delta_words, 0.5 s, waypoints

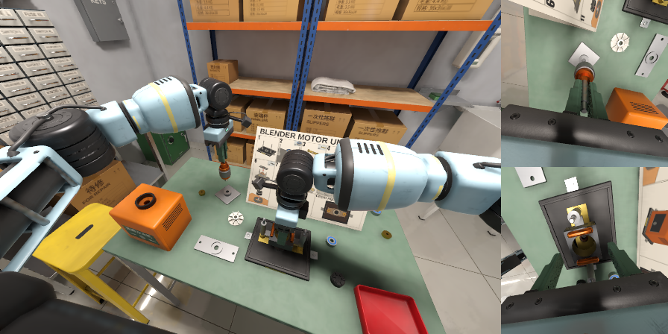R 94 433 253, 1 100 0, 30 0 95, 74. L -95 343 465, 0 100 0, -30 0 -95, 11. Base. Head 12 40. Camera 1345, 0 64 77, 100 0 0

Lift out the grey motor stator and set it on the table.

R down 26 near 1 tipaway 0 L down 20 away 1 close 11 B500500500
